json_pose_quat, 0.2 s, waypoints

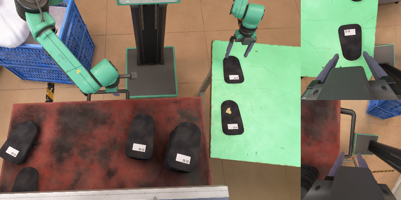R 421 -142 183, -17 0 -99, -99 0 17, 41. L 224 419 68, 26 0 -96, -1 -100 0, 80. Camera 754 -3 1003, -32 -1 -95, 3 100 -2
{"right": {"position": [0.421, -0.142, 0.183], "rotation": [0.062, 0.705, -0.704, -0.059], "gripper": 0.041}, "left": {"position": [0.224, 0.419, 0.068], "rotation": [0.001, 0.991, -0.005, 0.133], "gripper": 0.080}}

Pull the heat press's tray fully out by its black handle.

{"right": {"position": [0.416, -0.142, 0.160]}}
